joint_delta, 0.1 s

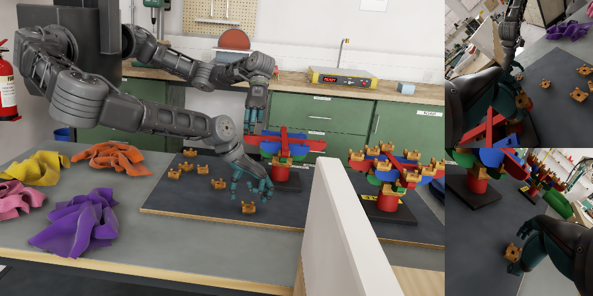R joints 79 41 -99 92 -127 46 -132, 617 -137 57, 0 0 -100, 94 34 0, 70, tips 15 4 124, 24 89 125, 7 89 125, -10 40 66. L joints 59 33 -51 91 84 -80 -34, 558 85 189, 0 1 -100, -17 98 1, 33, tips 15 -21 124, 24 -69 126, 7 -69 126, -10 -43 56. Torso joints 337. Base. Camera 783 -1106 549, -24 91 -34, 96 28 7

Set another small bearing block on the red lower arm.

R500500500500500500500501t500500500i500500500m500500500r500500500 L503500501500501497502506t500504500i500496500m500496500r500500500 B500500500
